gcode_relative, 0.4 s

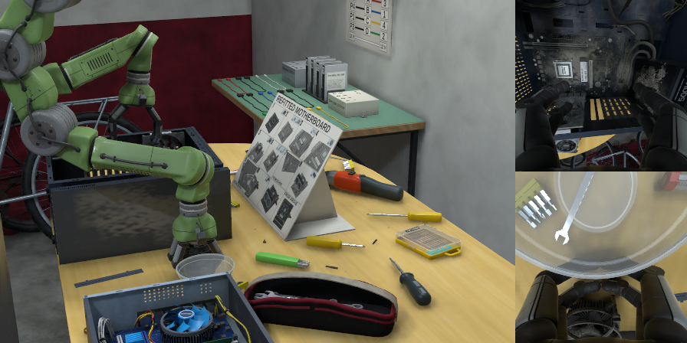R 227 -405 2, 0 0 -100, -84 54 0, 0, tips 18 -8 130, 18 5 130, -18 8 131, -18 -8 131. L 423 9 194, -12 8 -99, -83 53 14, 93, tips 18 54 147, 18 -54 147, -18 -54 146, -18 54 147. Base. Camera -779 -1445 759, 72 61 -34, 64 -76 -2

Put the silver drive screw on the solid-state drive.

T1 G91 G1 X-0.4 Y-0.1 Z10.8
T2 G91 G1 X0.0 Y0.0 Z0.0 A0.0 B0.0 C0.0 S93.0
